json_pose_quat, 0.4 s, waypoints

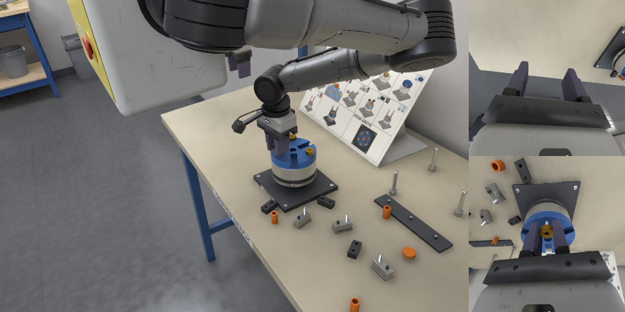R 275 28 148, 1 1 -100, -11 99 1, 22. L 350 358 229, 0 0 -100, -6 -100 0, 60. Base. Camera -140 -662 698, 32 75 -58, 88 -46 -11
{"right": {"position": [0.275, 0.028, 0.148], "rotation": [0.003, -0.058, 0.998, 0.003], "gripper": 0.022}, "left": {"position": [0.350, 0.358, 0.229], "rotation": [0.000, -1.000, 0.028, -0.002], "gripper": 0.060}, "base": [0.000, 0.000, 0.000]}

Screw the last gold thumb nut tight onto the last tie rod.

{"right": {"position": [0.275, 0.028, 0.139], "rotation": [0.000, -0.057, 0.998, 0.001], "gripper": 0.000}}
